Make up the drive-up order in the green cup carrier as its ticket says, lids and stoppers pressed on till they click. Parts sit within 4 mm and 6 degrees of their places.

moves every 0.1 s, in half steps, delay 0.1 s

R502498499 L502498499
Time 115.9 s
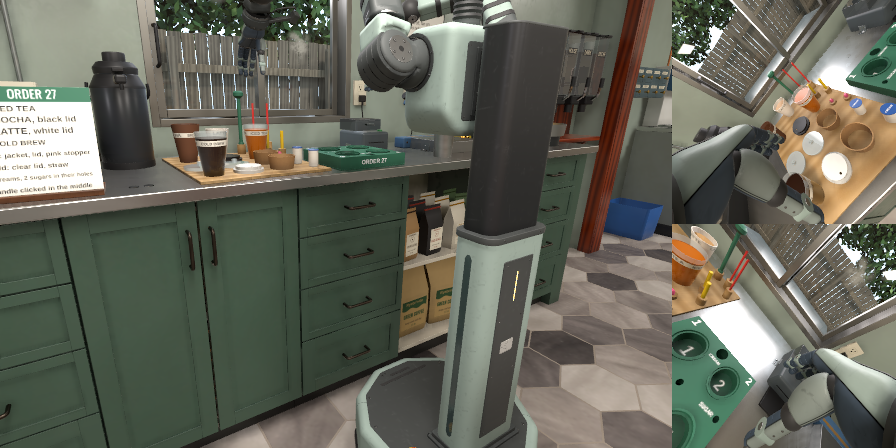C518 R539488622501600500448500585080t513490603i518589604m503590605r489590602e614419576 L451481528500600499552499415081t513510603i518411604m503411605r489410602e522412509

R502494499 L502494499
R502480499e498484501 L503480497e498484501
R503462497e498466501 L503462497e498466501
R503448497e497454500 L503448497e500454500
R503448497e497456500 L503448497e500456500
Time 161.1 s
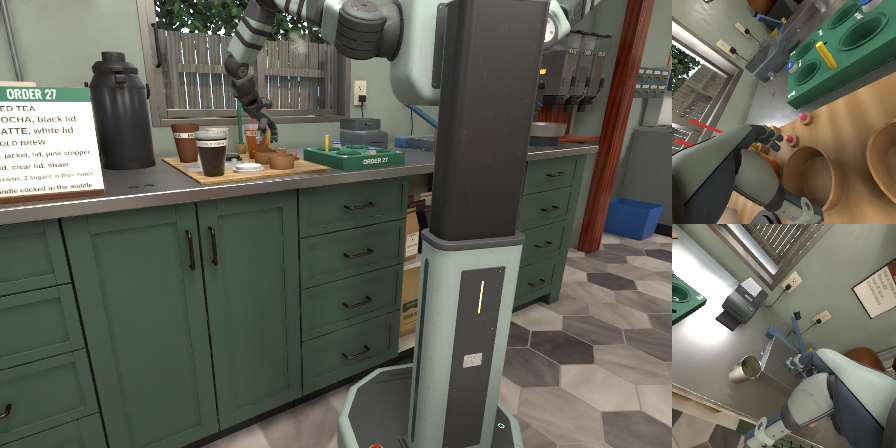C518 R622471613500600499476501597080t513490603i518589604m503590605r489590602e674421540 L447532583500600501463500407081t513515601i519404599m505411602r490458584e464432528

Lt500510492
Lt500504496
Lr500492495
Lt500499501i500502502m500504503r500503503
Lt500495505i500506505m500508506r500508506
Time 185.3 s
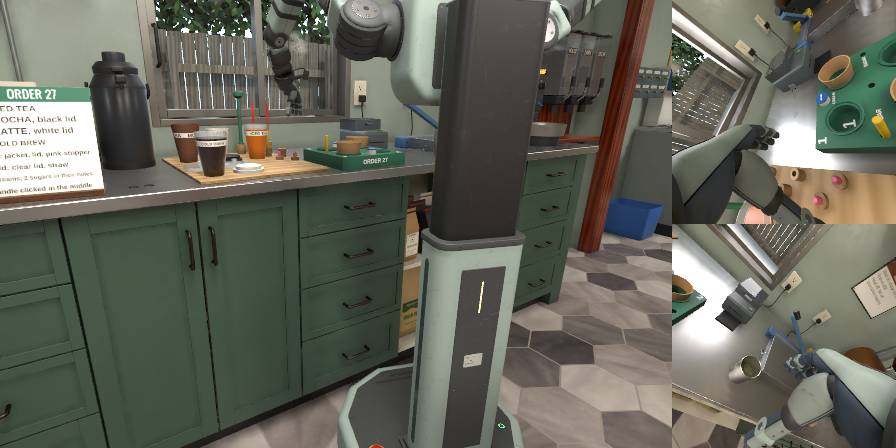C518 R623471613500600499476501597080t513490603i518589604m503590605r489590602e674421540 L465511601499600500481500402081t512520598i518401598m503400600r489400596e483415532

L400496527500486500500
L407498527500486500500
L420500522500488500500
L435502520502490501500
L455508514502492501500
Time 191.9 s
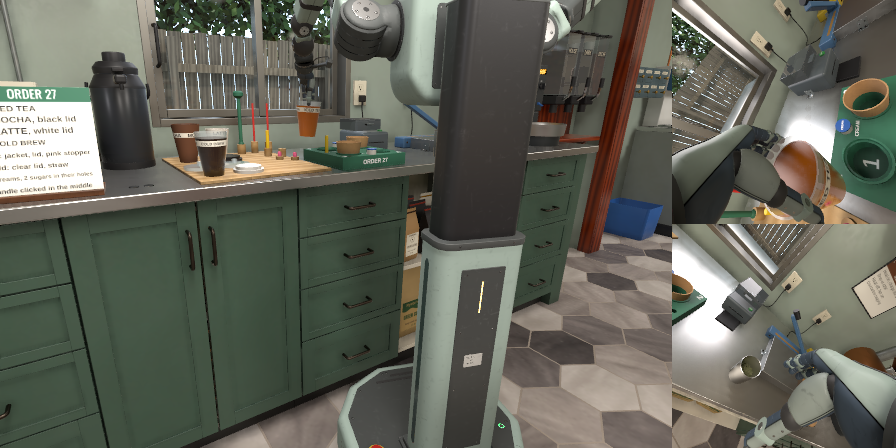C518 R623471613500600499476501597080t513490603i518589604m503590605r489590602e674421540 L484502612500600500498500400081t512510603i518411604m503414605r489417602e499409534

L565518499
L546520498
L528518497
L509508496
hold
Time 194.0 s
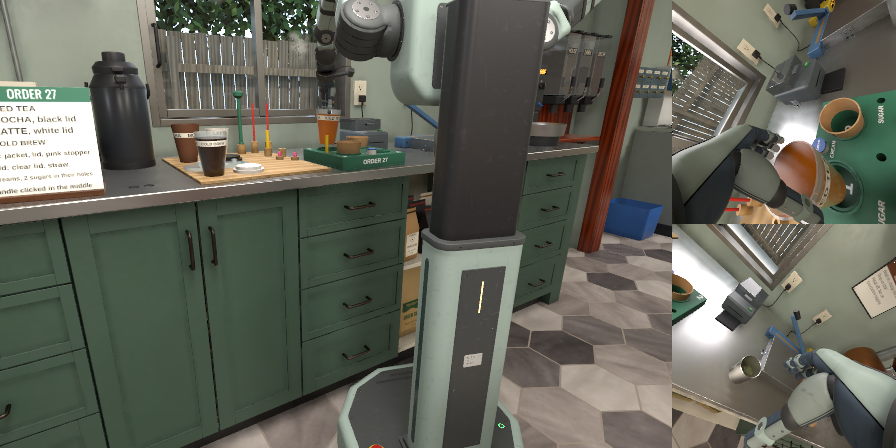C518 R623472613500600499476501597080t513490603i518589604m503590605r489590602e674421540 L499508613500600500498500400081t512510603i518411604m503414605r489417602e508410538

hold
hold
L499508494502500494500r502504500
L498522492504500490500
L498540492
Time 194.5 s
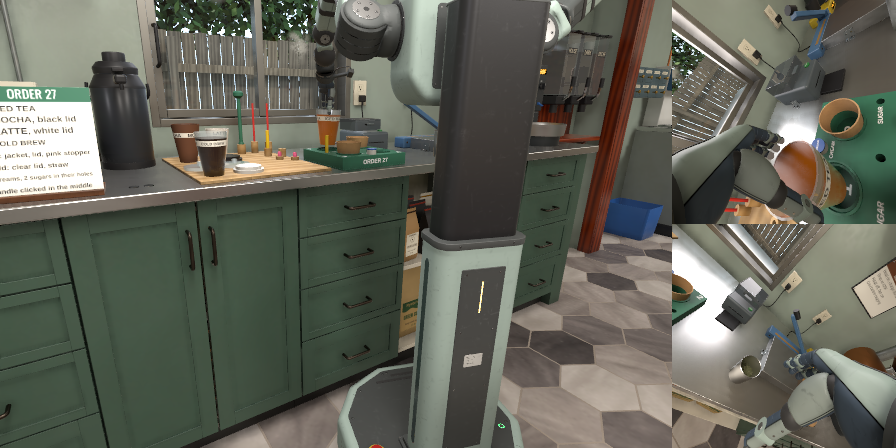C518 R623472613500600499476501597080t513490603i518589604m503590605r489590602e674421540 L499509612502600500498500400081t512510603i518411604m503414605r490417603e507411538

L498548496
L499546497r502506501
L499536497
L500524496
L500516496
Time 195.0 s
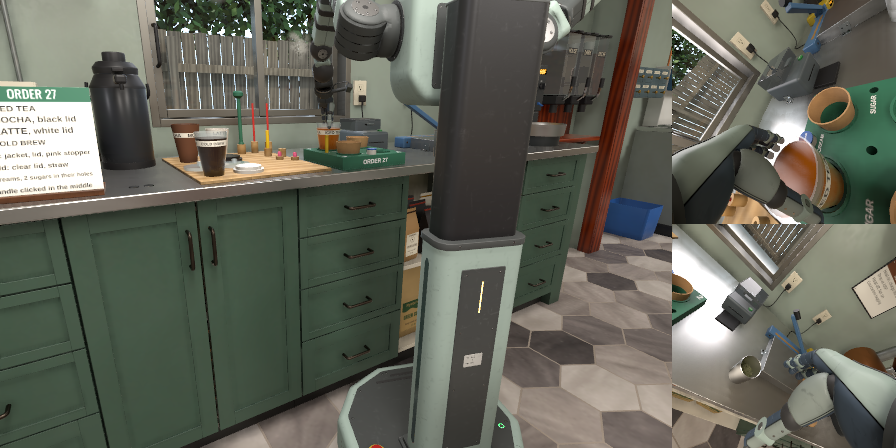C518 R623472613500600499476501597080t513490603i518589604m503590605r489590602e674421540 L499521612504600501498501400081t512510603i518411604m503414605r490417603e503417543

Lr501504500
L498500496
L498498496
hold
L499500497t499476504i498516504m501509501
Lt500492502i499505501m500503500r500501500
Lt500501500i499500500m500499500r500499500
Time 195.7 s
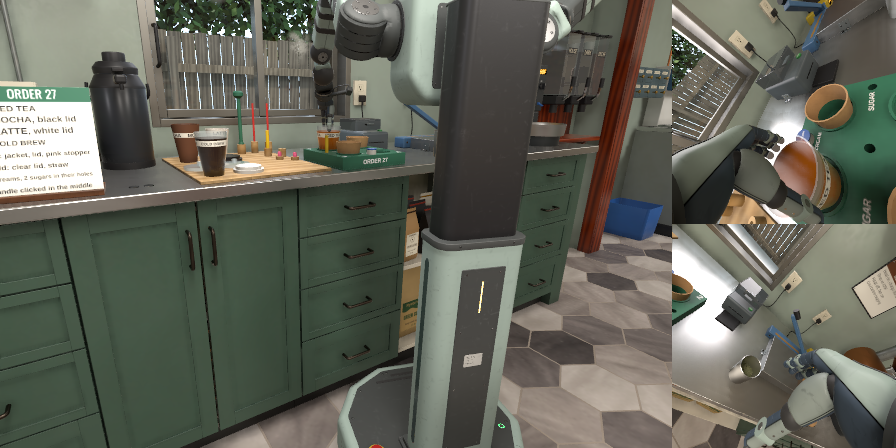C518 R623472613500600499476501597080t513490603i518589604m503590605r489590602e674421540 L499523612504600501498502400081t512511603i518411604m503414606r489417602e503419544

Li500499500
Lt500500499m500499500r500499500
Lt500500499i500500499m500499500r500499500
Lt500503498i500498498m500497499r500497500
Lt500507496i500492494m500491496r500491498
Lt499508496i500486490m500489494r500485494
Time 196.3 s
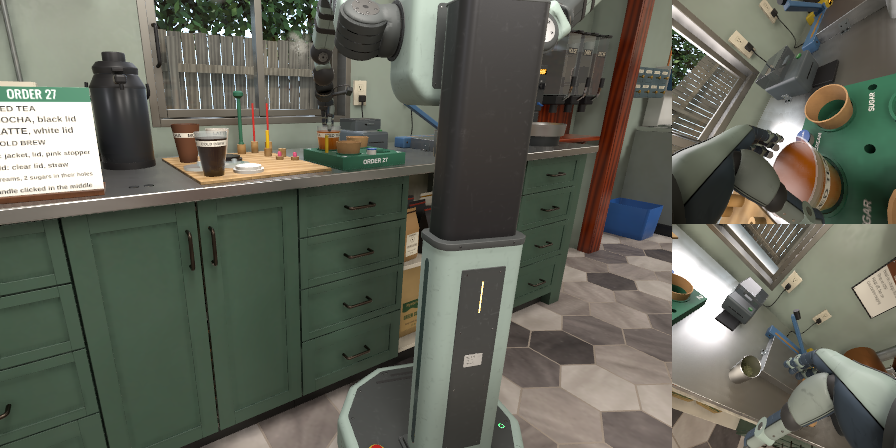C518 R623472613500600499476501597080t513490603i518589604m503590605r489590602e674421540 L499523612504600501498502400081t512513602i518409603m503412605r489415602e503419544

Li500491492
Lt501503499i500497498m501495497
Li500502502
hold
hold
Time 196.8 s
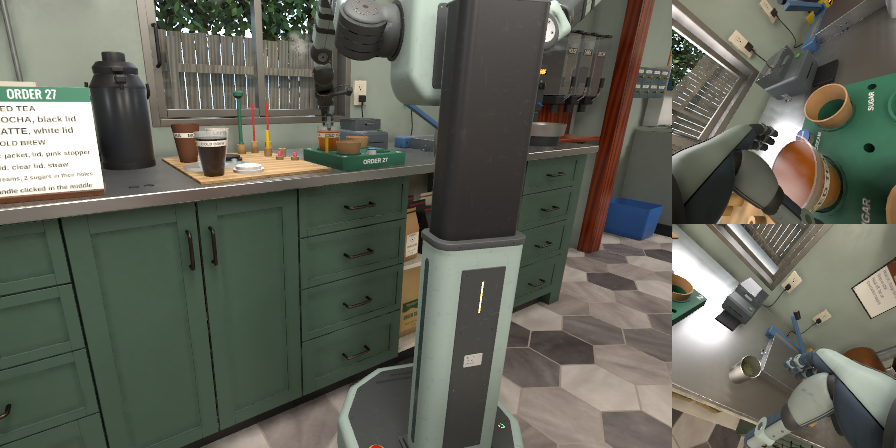C518 R623471613500600499476501597080t513490603i518589604m503590605r489590602e674421540 L499523612504600501498501400081t512520598i518399597m503401599r489400597e503419544

hold
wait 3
L498478496
L498458496
L496448495
L488452493500498500500
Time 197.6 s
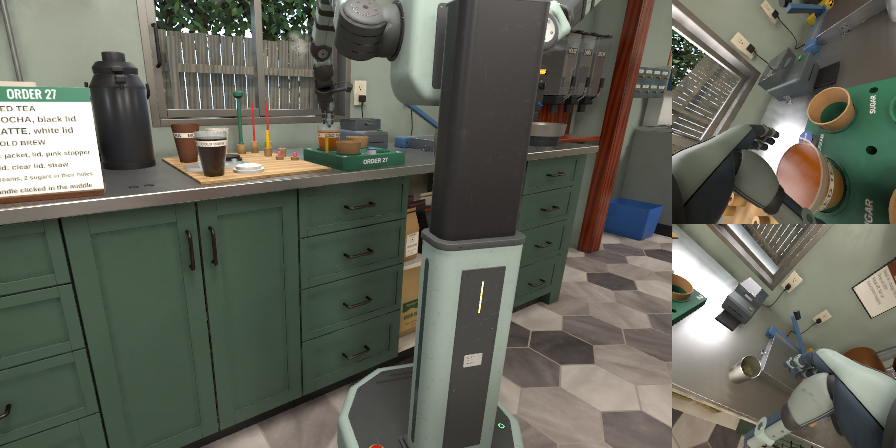C518 R623472613500600499476501597080t513490603i518589604m503590605r489590602e674421540 L499519612504600501498501400081t513521598i518400598m504400599r489400596e504416542

L462464485500492500500
L433476479498486499500
L407486479500480500500
L392492484499476502500
L388498493499474502500
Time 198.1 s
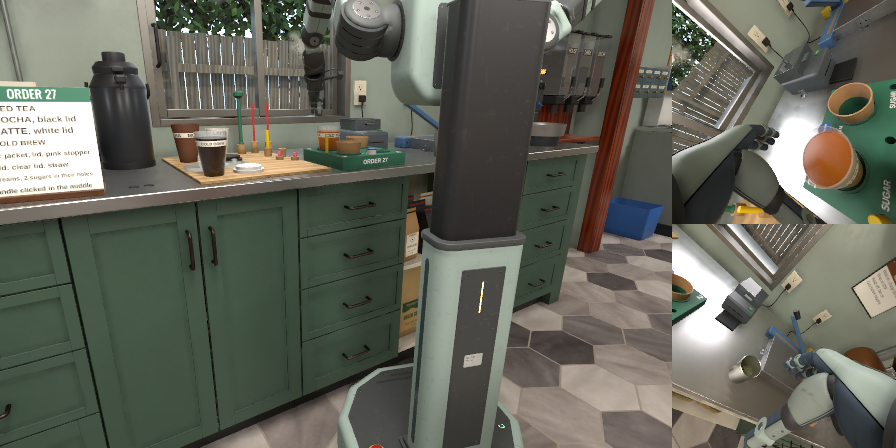C518 R623472613500600499476501597080t513490603i518589604m503590605r489590602e674421540 L487510609504600501507501400081t513521598i518400598m504400599r489400596e499411536

L388502505499472502500
L393508520499472502500
L397510532499472502500
L404514543499474502500
L410516549501476503500
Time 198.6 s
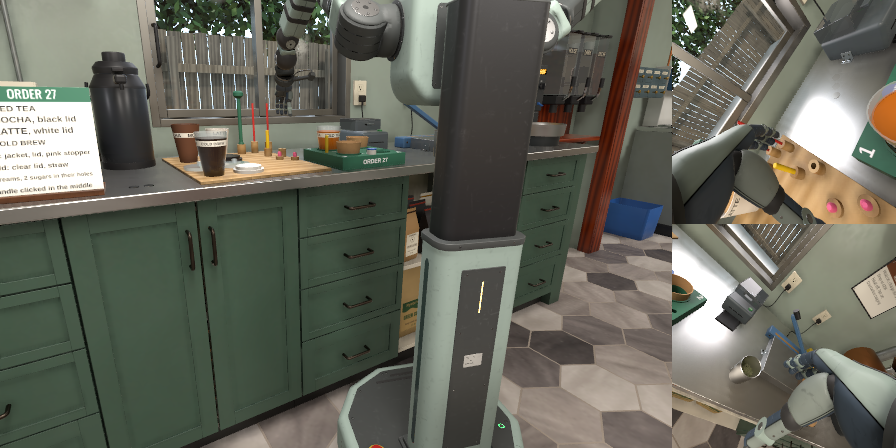C518 R623471613500600499476501597080t513490603i518589604m503590605r489590602e674421540 L459512612502600501531500405081t513521598i518400598m504400599r489400596e488419538

L427520548501480503500
L444520543499484502500
L466518531500490500500
L482516517502494501500
L492510505
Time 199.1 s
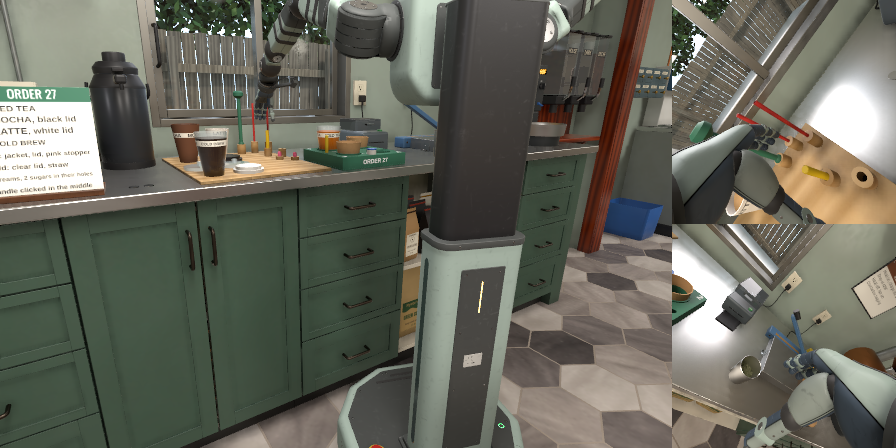C518 R622471613500600499476501597080t513490603i518589604m503590605r489590602e674421540 L441517624501600499546499411081t513521598i518400598m504400599r489400596e482436545

hold
hold
hold
hold
hold
L501498498
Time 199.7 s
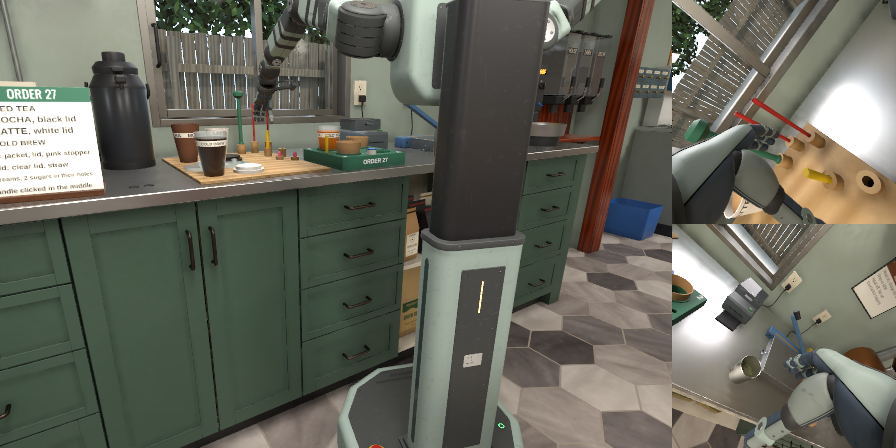C518 R623471613500600499476501597080t513490603i518589604m503590605r489590602e674421540 L440519625501600500547500412081t513521598i518400598m504400599r489400596e482438546

hold
L501498498
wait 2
Li500501501
Lt500498501i500503502m500501501r500507502
Lt500494503i501507504m501505503r500533502
Lt500491504i502509505m501508505r502561481
Lt501492504m501509505r502556464
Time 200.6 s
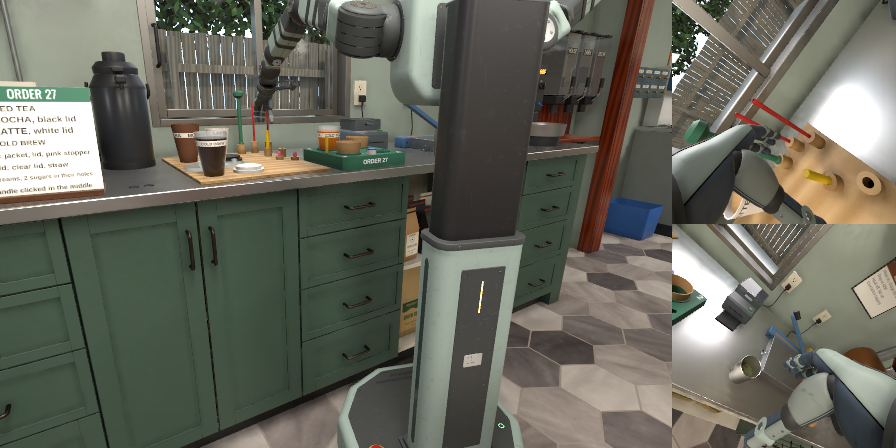C518 R623471613500600499476501597080t513490603i518589604m503590605r489590602e674421540 L440518625501600500547500412081t513518600i518405601m504403601r489420600e482438546

Lt500495503i501505503m501506503r503534461
hold
Lr500502492
Lr501500495
Lt500495501i500506501m500504500r500499496
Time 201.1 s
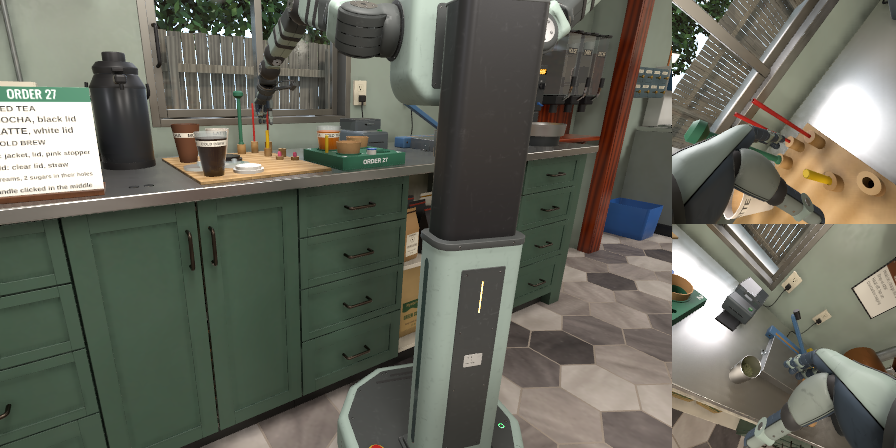C518 R623471613500600499476501597080t513490603i518589604m503590605r489590602e674421540 L440518625501600500547500412081t513511603i520411604m505410605r491467560e482438546

Lt500491501i500509501m500508500
Lt500488501i500511500m500510500
Lt500489501i500510500m500511500
Li500510500m500511501
Li500511500m500512500
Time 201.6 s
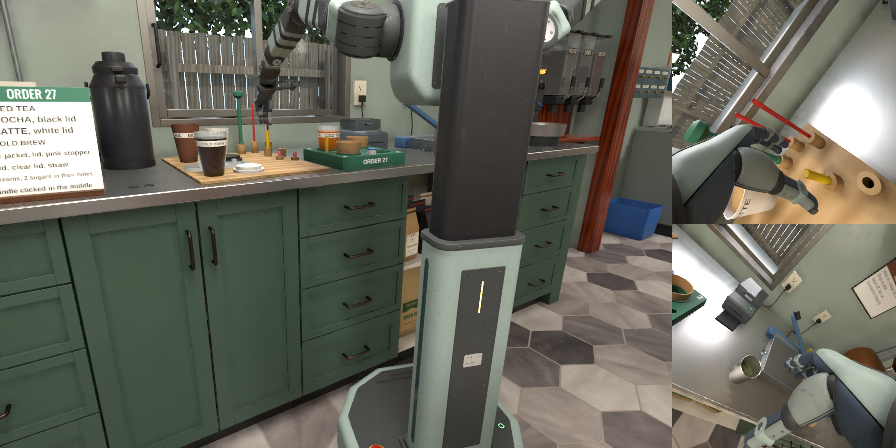C518 R623471613500600499476501597080t513490603i518589604m503590605r489590602e674421540 L440518625501600500547500412062t513498606i520424605m505422605r491466556e482438546

Lt500497498i500512500m500512500
Lt500494499i500512500m500512500
Lt500491500i500505500m500507500
Lt500489500i500504500m500505500
Lt500492500i500501500m500501500
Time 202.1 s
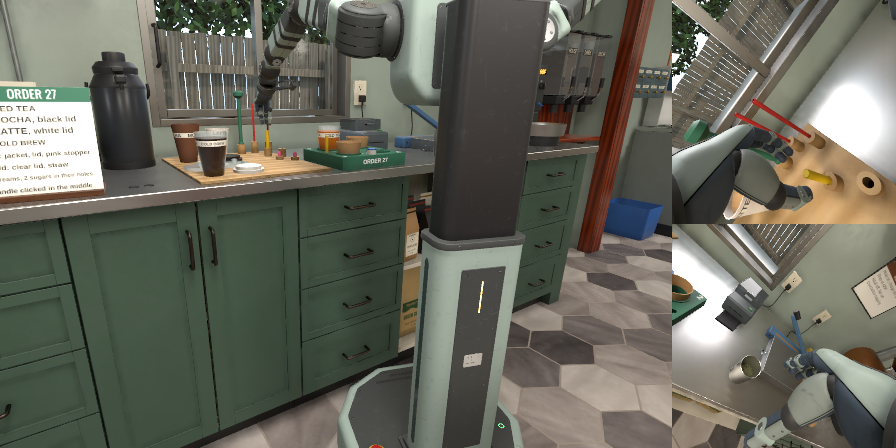C518 R623471613500600499476501597080t513490603i518589604m503590605r489590602e674421540 L440518625501600500547500412039t513490605i520439605m505438605r491466556e482438546

Lt500494499i500506499m500505499r500500499
Lt500501500i500501500m500501500
Lt500498500m500502500
Lt500496500i500501500m500501500
Lt501483497i499507499m500507498r500500499
Lt500498500i500499500m501500500r500500501
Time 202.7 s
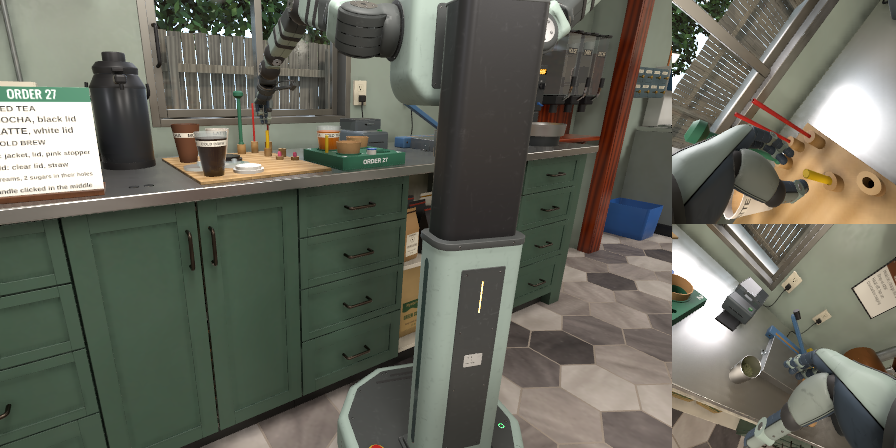C518 R623471613500600499476501597080t513490603i518589604m503590605r489590602e674421540 L440518625501600500547500412029t513483604i520442605m505441605r491466555e482438546

Lm500498500
Lm500496501
hold
Lt500501500
hold
hold
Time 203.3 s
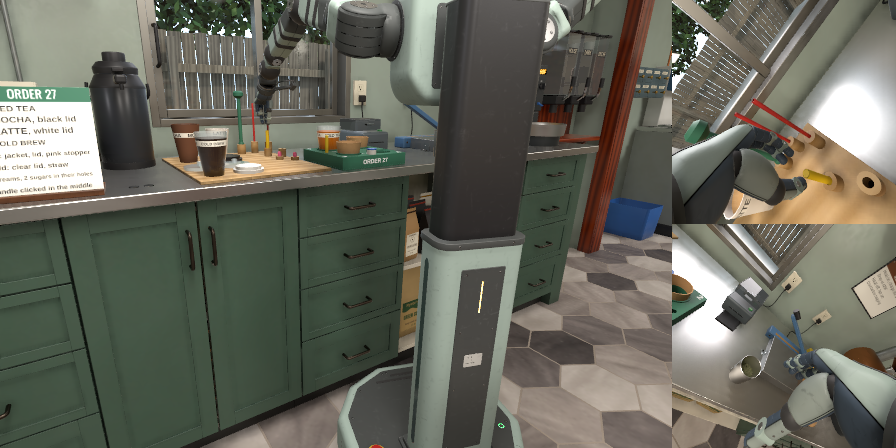C518 R623471613500600499476501597080t513490603i518589604m503590605r489590602e674421540 L440518625501600500547500412027t513480604i520441605m505441605r491466556e482438546

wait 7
L502506497
L503522495
L503536495500498500500
L500544496
L499542497
L500544496
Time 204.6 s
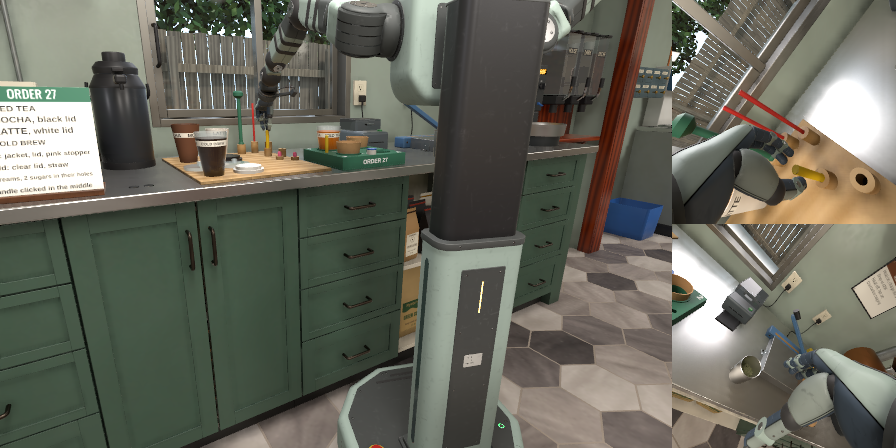C518 R623471613500600499476501597080t513490603i518589604m503590605r489590602e674421540 L441525625500600500548500412027t513480604i520441605m505441605r491466556e482442547

L502538497
L499528497
L499516497
hold
hold
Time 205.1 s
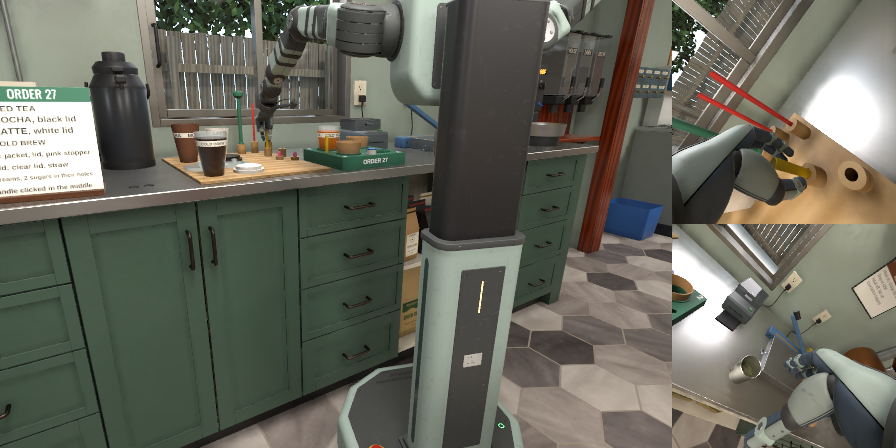C518 R623471613500600499476501597080t513490603i518589604m503590605r489590602e674421540 L441534625501600500548500412027t513480604i520441605m505441605r491466556e481448548

hold
hold
L499498497499500502500t500499500i500501500m500501500
Lt500496500i500505500m500505500
hold
Lt500496500i500505500m500505500
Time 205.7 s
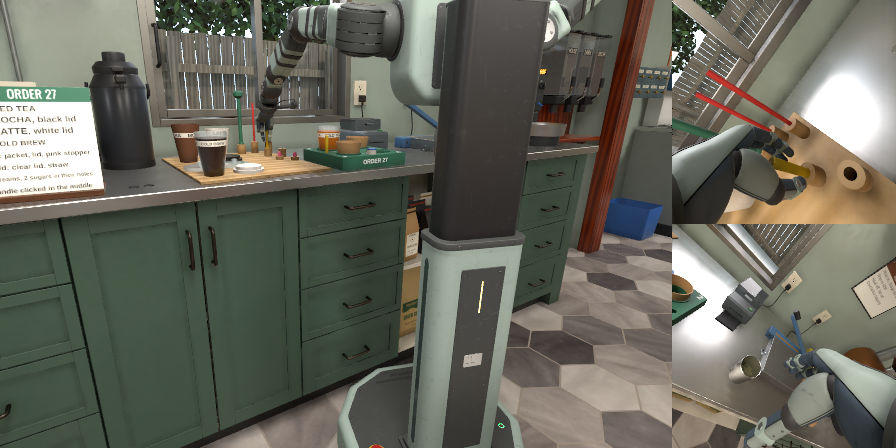C518 R623471613500600499476501597080t513490603i518589604m503590605r489590602e674421540 L441534625500600500548500412025t513479604i520442605m505442605r491466556e481449549

Lt500496500i500505500m500505500
Li500505500m500505500
Lt500497500i500505500m500505500
Lt500497500i500505500m500505500
Lt500496500i500505500m500505500
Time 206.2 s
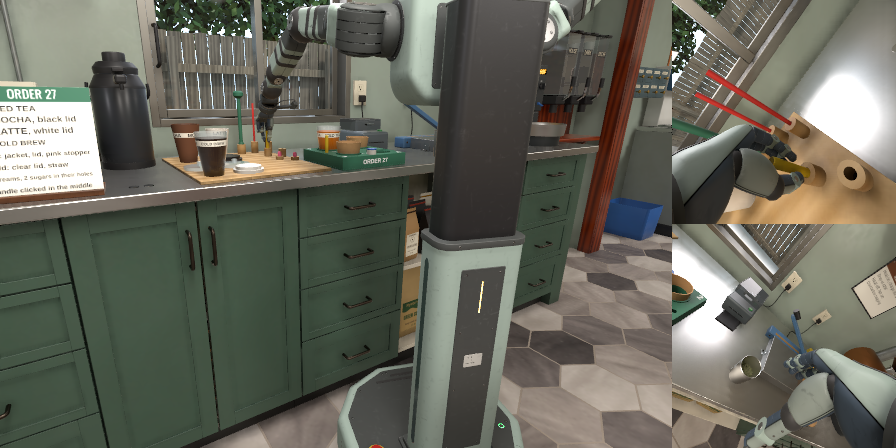C518 R623471613500600499476501597080t513490603i518589604m503590605r489590602e674421540 L441534625500600500548500412012t513474604i520450605m505450605r491466556e481449549

Lt500496500i500505500m500505500
Lt500501500i500506500m500501500
Lt500496499i499502499m500501499r500500499
Lt500491497i499503498m500503498r500500498
Lt501487496i498504497m500505497
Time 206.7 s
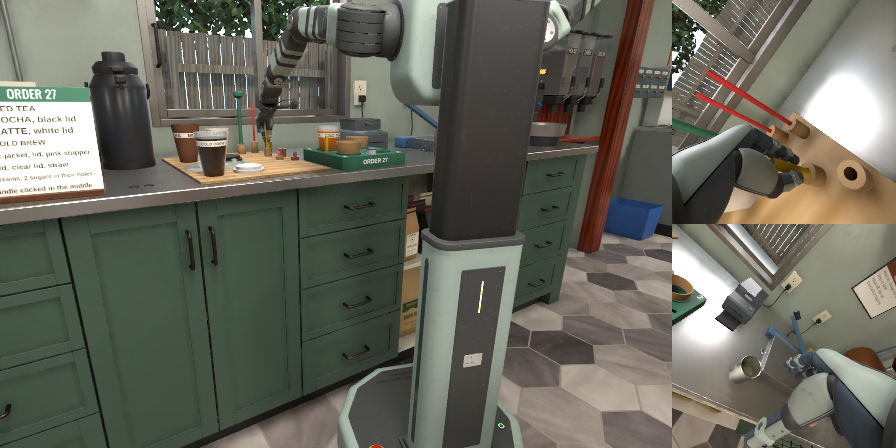C518 R623471613500600499476501597080t513490603i518589604m503590605r489590602e674421540 L441534625500600500548500412007t513473605i520455606m505454606r491466556e481449549

Lt501491497i500501498m500503498r500500498
L500498496r500500498
Lt501493498r500500498
Li499504498m499504498r500500498
hold
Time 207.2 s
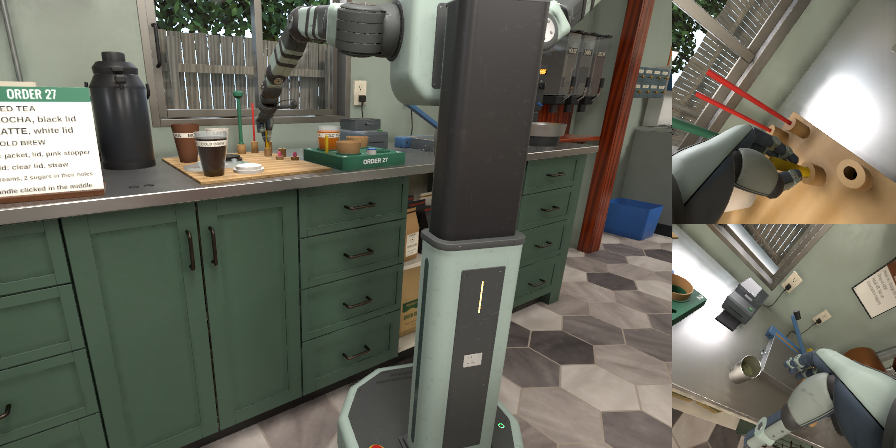C518 R623471613500600499476501597080t513490603i518589604m503590605r489590602e674421540 L441534625500600500548500412005t513471604i520454605m506453605r491466553e481448548

Lr500500498
L502488497t501493498r500500498
L502466497
L502448497t501492498r500499498
L504444498500502500500m500504499r500499498
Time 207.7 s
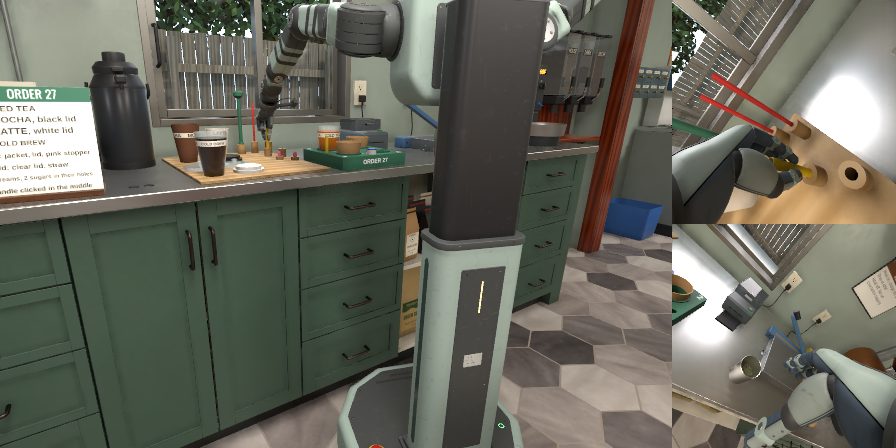C518 R622471613500600499476501597080t513490603i518589604m503590605r489590602e674421540 L441531625500600500548500412005t513471604i520454605m505453605r491466550e482446548

L519448503500504500500
L546452513500508500500m500505498r500499498
L574456521500512500500
L595458525500516500500t500491497
L605460524500518500500i499505499
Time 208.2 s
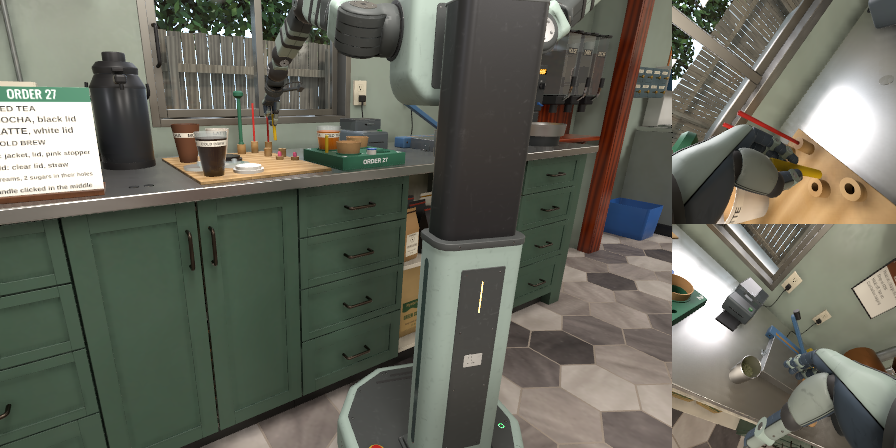C518 R622471613500600499476501597080t513490603i518589604m503590605r489590602e674421540 L449518627500600500543500410004t513471604i520454605m505454605r491464547e487436547

L609462519500518500500
L609468515500518500500
L610470510500520500500i498505498
L613474505501520498500
L613476501501520498500
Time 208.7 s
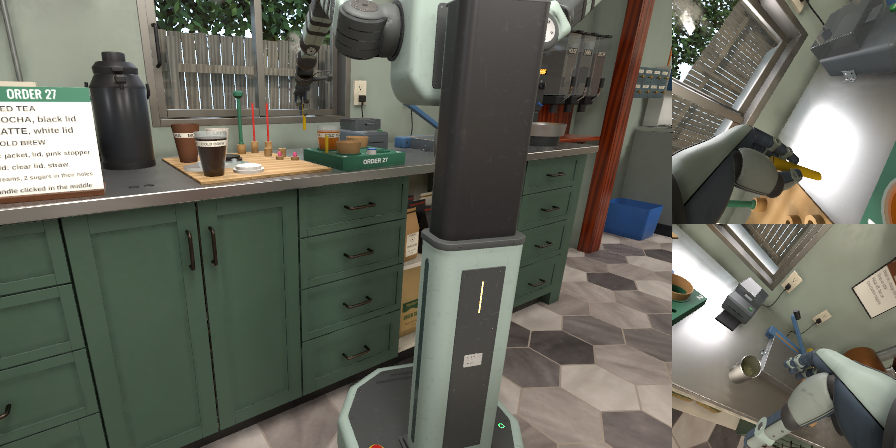C518 R623471613500600499476501597080t513490603i518589604m503590605r489590602e674421540 L478510633499600500527500404004t513471604i520454605m505454605r491464547e501426548

L614480496500520500500
L612484491500520500500
L613490486498520499500
L612496481499520497500
L610504475501520498500e540490492
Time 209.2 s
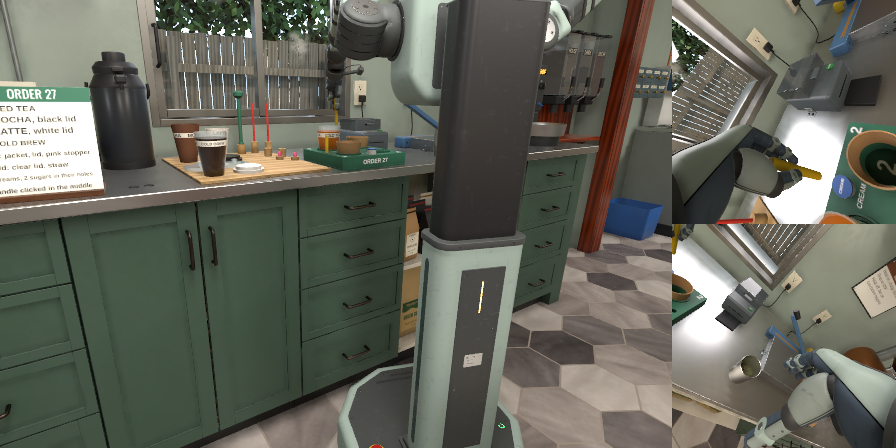C518 R623472613500600499476501597080t513490603i518589604m503590605r489590602e674421540 L508505632500600500510500400004t513471604i520454605m505454605r491464547e514420546

L608510471500518500500e523494493
L603524468500518500500e509502501
L595540466500516500500e505514510
L576554470500514500500e505526518
L553562479500510500500e498538525
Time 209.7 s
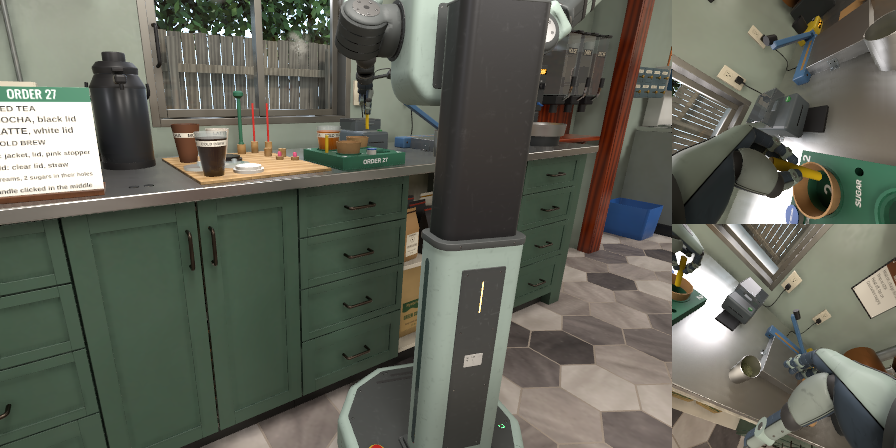C518 R623471613500600499476501597080t513490603i518589604m503590605r489590602e674421540 L536510625500600500493500400004t513471604i520454605m505454605r491464547e521418545

L530558486501506498500e493540526
L513544491e494532520
L502526494
hold
hold
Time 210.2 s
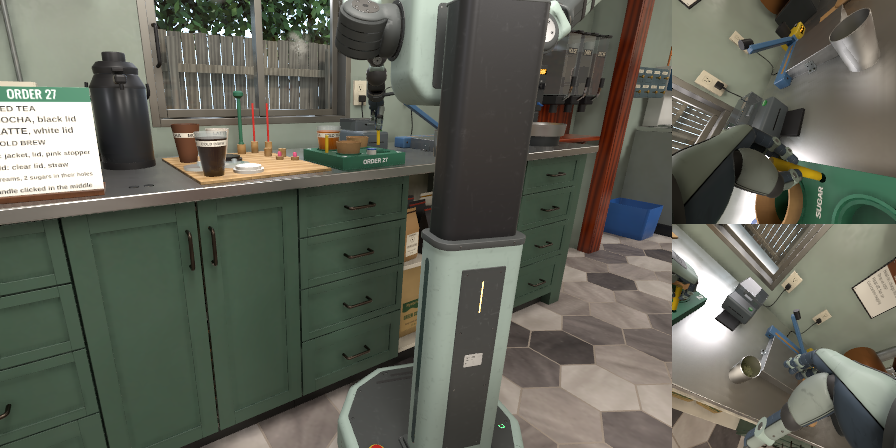C518 R623472613500600499476501597080t513490603i518589604m503590605r489590602e674420540 L544523622500600500488500401004t513471604i520454605m505454605r491464547e520425549

hold
hold
hold
hold
L496498500
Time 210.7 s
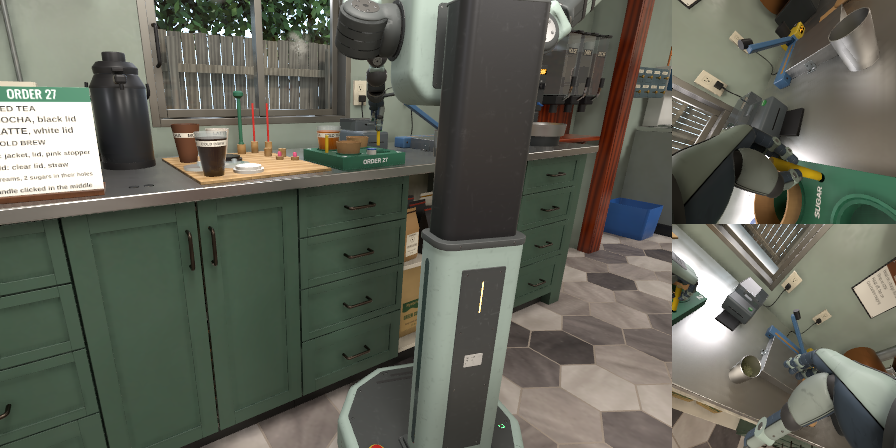C518 R623472613500600499476501597080t513490603i518589604m503590605r489590602e674421540 L544523622500600500488500401004t513471604i520454605m505454605r491464547e520426549

hold
hold
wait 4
L498508496
L497516498
L497520498
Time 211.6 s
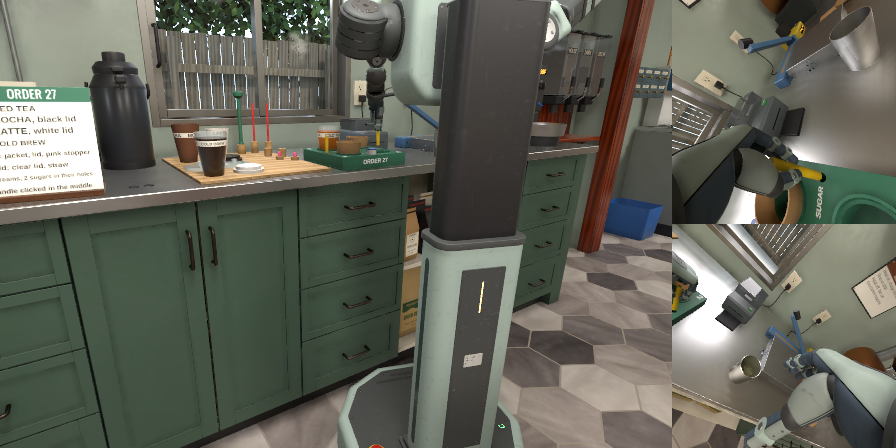C518 R623471613500600499476501597080t513490603i518589604m503590605r489590602e674421540 L543524622500600500488500401004t513471604i520454605m505454605r491464547e520426550

L498514499e492518509
L498508499
hold
hold
Lt499491497
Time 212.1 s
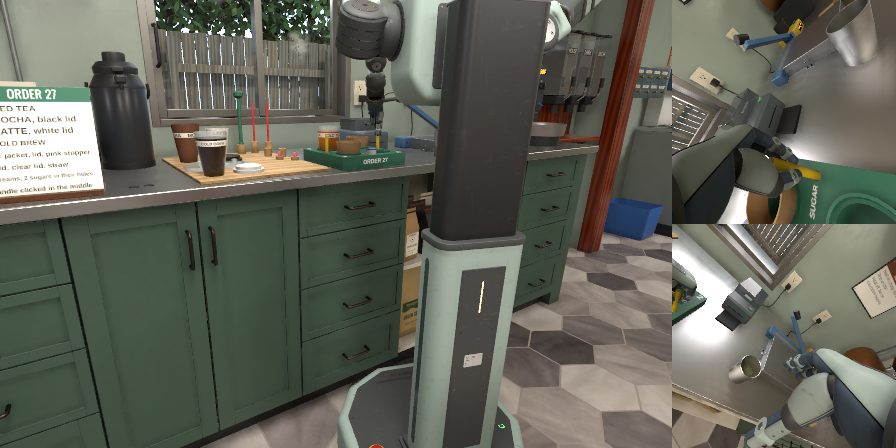C518 R623472613500600499476501597080t513490603i518589604m503590605r489590602e674421540 L543527623500600500488500401004t513471604i520454605m505454605r491464547e519429551

hold
L500508496501500503500
L500518496502500504500
L502526494
L500526496503500502500e495524511
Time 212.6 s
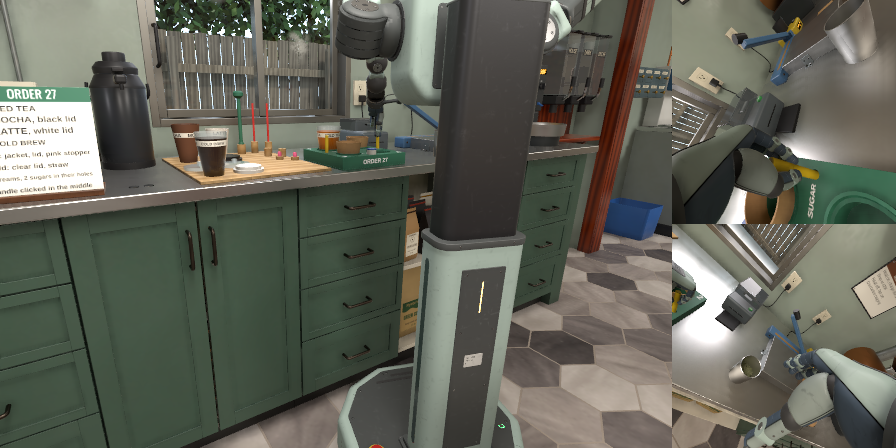C518 R623471613500600499476501597080t513490603i518589604m503590605r489590602e674421540 L543529622499600501488501401004t512471604i520454605m505454605r491464547e520430552

L500524496503500502500e491526511
L499518494503500502500e494522510
L499510494e498514506
Le502508504
L499500497
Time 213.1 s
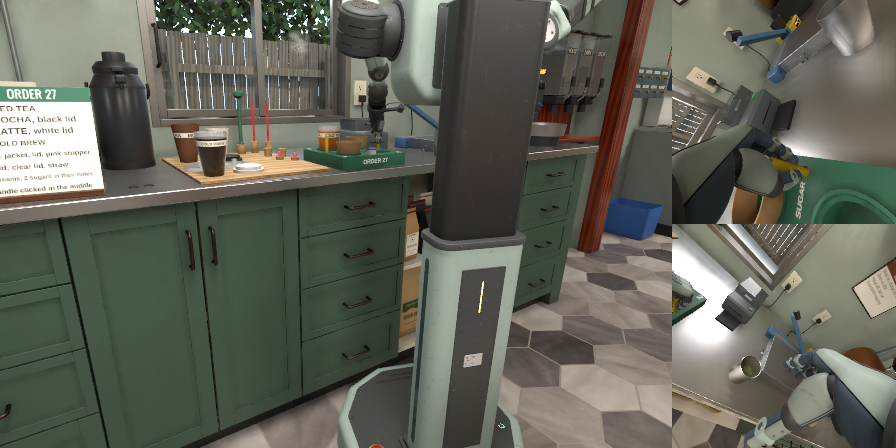C518 R623471613500600499476501597080t513490603i518589604m503590605r489590602e674420540 L544535622497600503488503401004t512471604i520454605m505453605r491464547e519434553

hold
Lt500493498i499503499m500504499
Lt500498499i500501499m500501499
Lt500501500i500499500m500499500
hold
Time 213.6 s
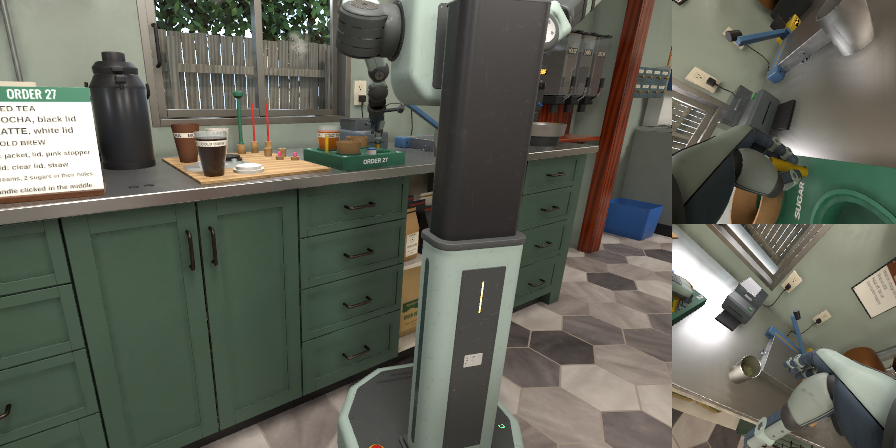C518 R623471613500600499476501597080t513490603i518589604m503590605r489590602e674421540 L544535622497600503488503401005t512471604i519454605m505453605r491464547e519434553

Lt500501500i500499500m500499500
Lt500501500i500499500m500499500
Lt500503500i500497500m500497500
Lt500507500i500490500m500491500r500501502
Lt500509500i500489500m500490500r500502505
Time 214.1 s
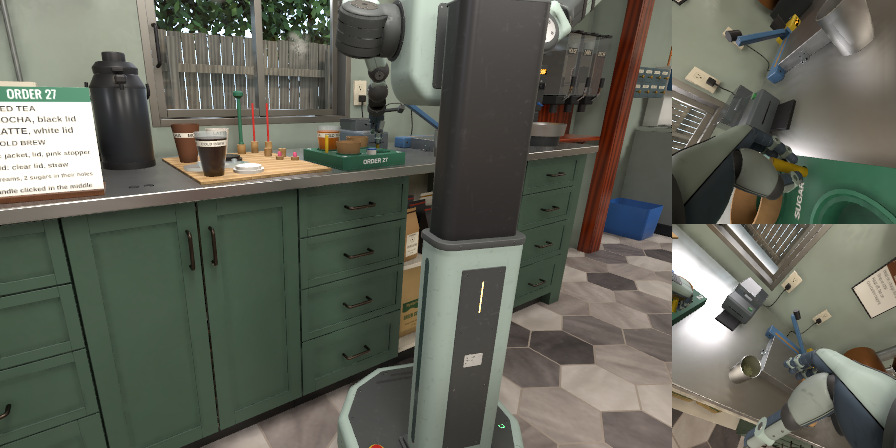C518 R623471613500600499476501597080t513490603i518589604m503590605r489590602e674421540 L544535622497600503488503401009t512474604i520452605m505451605r491464547e519435553

Lt500506500r501502506
Lt500502500r500501505
Lr500500504
hold
Lr500500502
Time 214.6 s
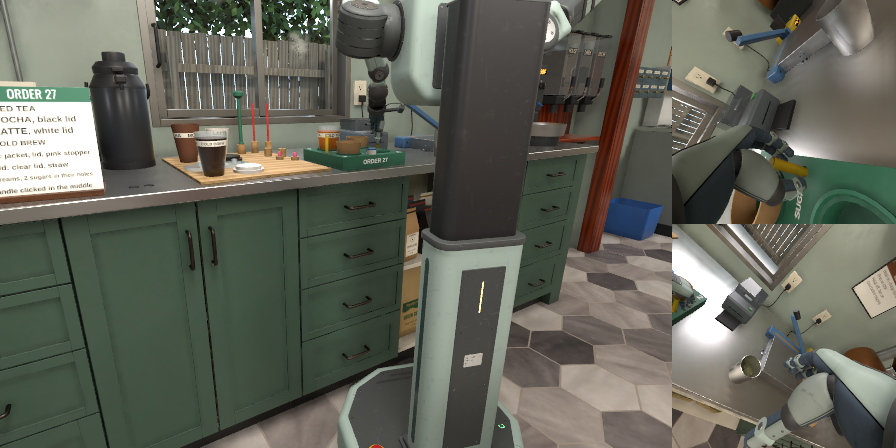C518 R623471613500600499476501597080t513490603i518589604m503590605r489590602e674421540 L544535622497600503488503401027t512481604i520441605m505441605r491466553e519434553

hold
hold
L499476497
L499452497
L498434496
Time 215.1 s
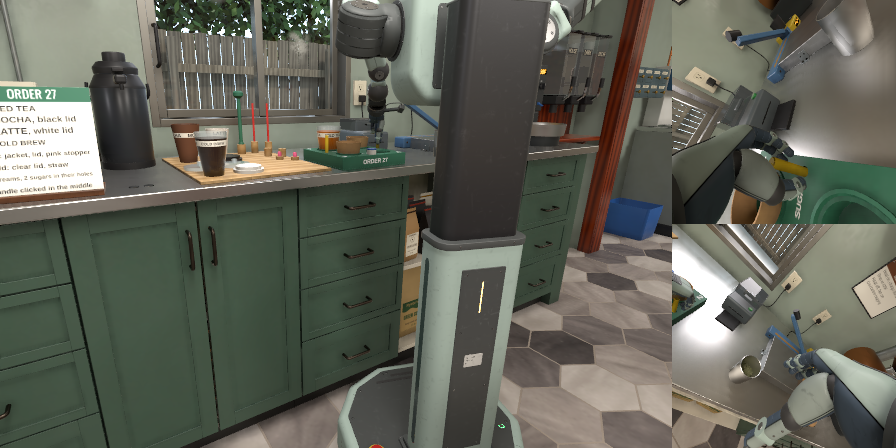C518 R623472613500600499476501597080t513490603i518589604m503590605r489590602e674421540 L544534622497600503488502401027t512480604i520441605m505441605r491466555e519433553

L496432495
L490440489
L477454481
L451466462
L427474444
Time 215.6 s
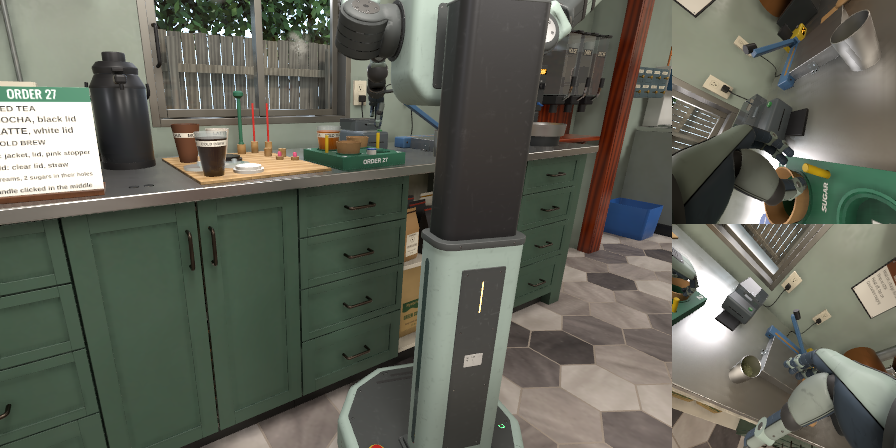C518 R623471613500600499476501597080t513490603i518589604m503590605r489590602e674421540 L542519620497600503488503401027t512480604i520441605m505441605r491466555e516422547

L412478433e428458461
L408482428
L407486427498500499500
L407488427
L407490429
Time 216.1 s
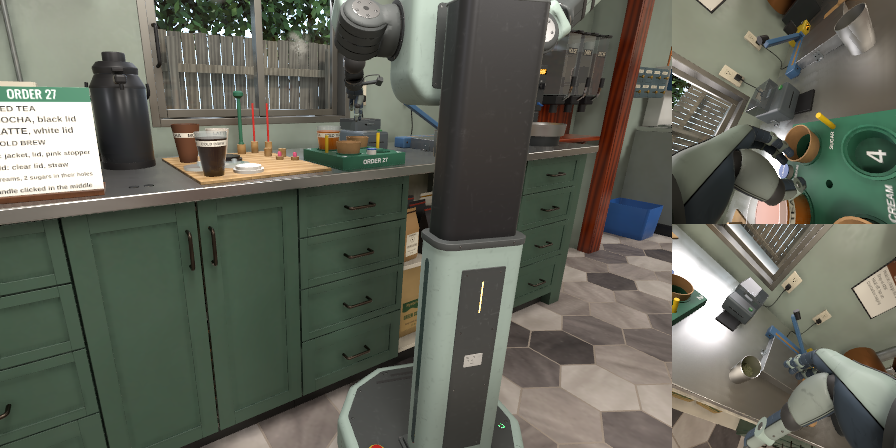C518 R622471613500600499476501597080t513490603i518589604m503590605r489590602e674421540 L520513604497600503488503401027t512480604i520441605m505441605r491466555e499411536

L408490428
L407492427
L407492427498500499500
L407494427
L407494427
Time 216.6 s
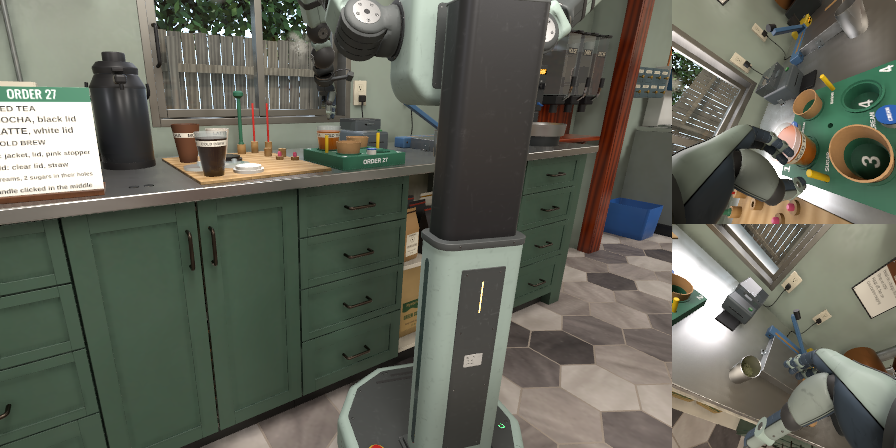C518 R623472613500600499476501597080t513490603i518589604m503590605r489590602e674421540 L497511586498600502488502401027t512480604i520441605m505441605r491466555e479407519

L407496427
L408496428
L410496429498500499500
L411498427e485500434
L408498428e509486463
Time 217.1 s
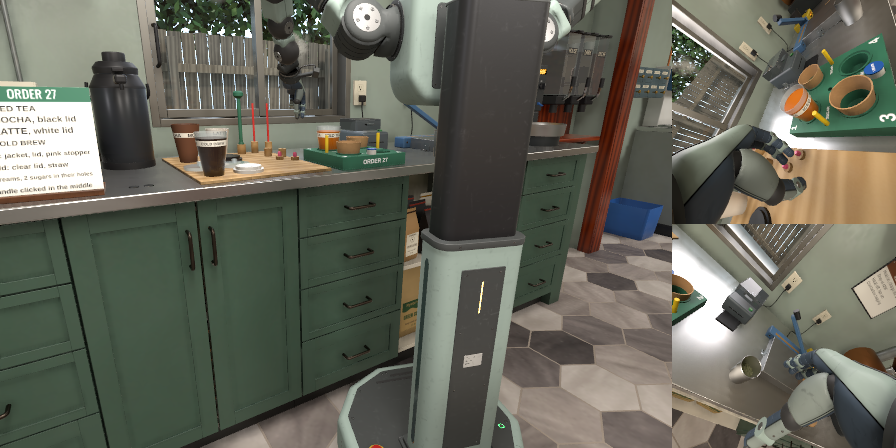C518 R622471613500600499476501597080t513490603i518589604m503590605r489590602e674421540 L472510568499600502488502401027t512480604i520441605m505441605r491466555e465409495

L408498428497498501500e520480487
L408498428e517486504
L408500428e509494513
L407500427e499504521
L407502427e487514525
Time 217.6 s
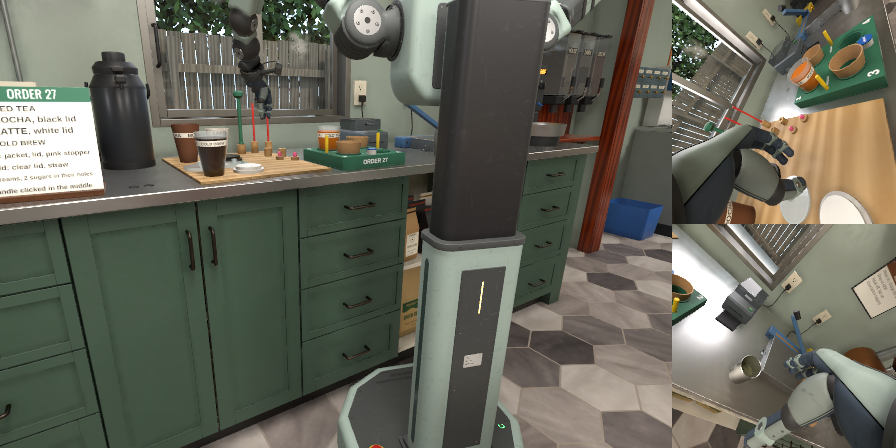C518 R623471613500600499476501597080t513490603i518589604m503590605r489590602e674421540 L449509549499600501489501401027t512480604i520441605m505441605r491466555e468406491

L408504428e477526525
L412506430498500499500e468536520
L424506437e466540516
L439508450e466540512
L459510464e473534509
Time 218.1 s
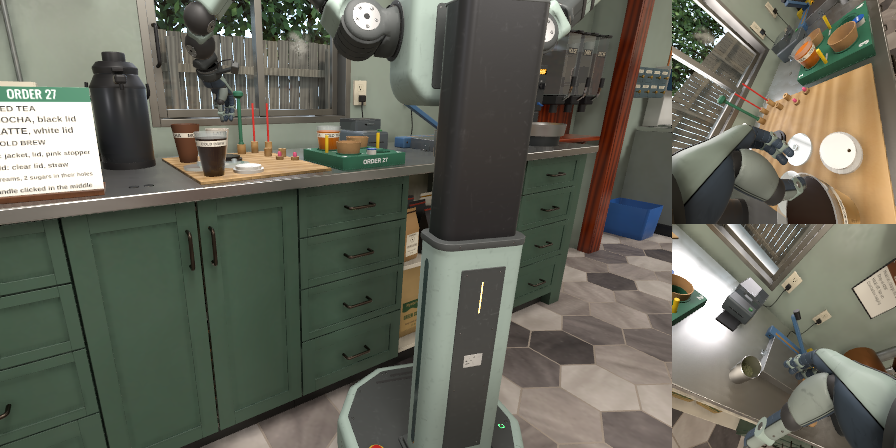C518 R622471613500600499476501597080t513490603i518589604m503590605r489590602e674421540 L425510532500600500488500401027t512480604i520441605m505441605r491466555e462412496

L475510477e482526503
L489506488
hold
hold
hold
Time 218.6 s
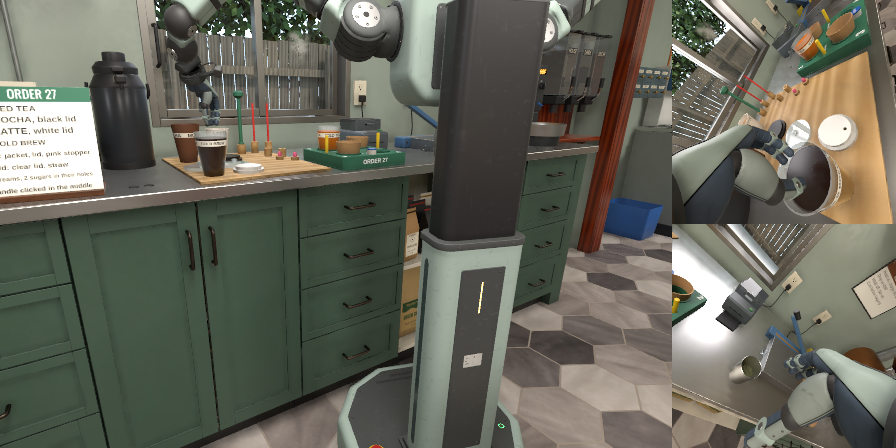C518 R622471613500600499476501597080t513490603i518589604m503590605r489590602e674421540 L419512527500600500489500401027t512480604i520441605m505441605r491466555e458418496

hold
hold
L506498499
hold
hold
